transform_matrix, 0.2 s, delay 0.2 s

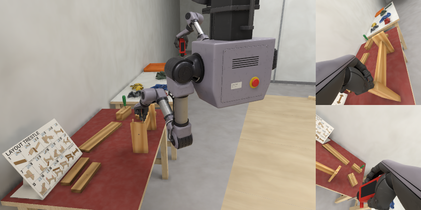R 718 -116 633, 14 -5 -99, 68 74 6, 31, tips -6 20 121, 22 63 123, 5 71 125, -14 78 122, -32 66 109. L 467 279 246, 5 7 -100, -99 -11 -6, 0, tips 16 -40 124, 21 -54 124, 5 -54 125, -12 -42 58, -27 -39 53. Base. Camera -775 603 801, 89 -30 -34, -34 -94 -6
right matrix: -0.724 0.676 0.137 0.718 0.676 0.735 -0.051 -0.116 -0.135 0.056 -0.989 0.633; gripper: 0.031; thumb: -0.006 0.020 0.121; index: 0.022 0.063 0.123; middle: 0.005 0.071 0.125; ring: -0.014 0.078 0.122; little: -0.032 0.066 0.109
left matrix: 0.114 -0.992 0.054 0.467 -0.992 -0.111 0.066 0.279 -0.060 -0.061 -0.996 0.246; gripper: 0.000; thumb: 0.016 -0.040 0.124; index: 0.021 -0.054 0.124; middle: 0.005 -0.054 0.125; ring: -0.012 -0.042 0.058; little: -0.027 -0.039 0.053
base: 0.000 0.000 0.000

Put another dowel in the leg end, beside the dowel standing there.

right matrix: -0.724 0.676 0.139 0.718 0.676 0.735 -0.052 -0.116 -0.137 0.056 -0.989 0.634; gripper: 0.017; thumb: 0.012 0.066 0.105; index: 0.020 0.040 0.113; middle: 0.005 0.054 0.119; ring: -0.011 0.070 0.121; little: -0.029 0.066 0.109
left matrix: 0.114 -0.992 0.054 0.467 -0.992 -0.110 0.065 0.278 -0.059 -0.061 -0.996 0.241; thumb: 0.016 -0.049 0.121; index: 0.021 -0.052 0.124; middle: 0.005 -0.050 0.124; ring: -0.012 -0.043 0.057; little: -0.027 -0.040 0.052
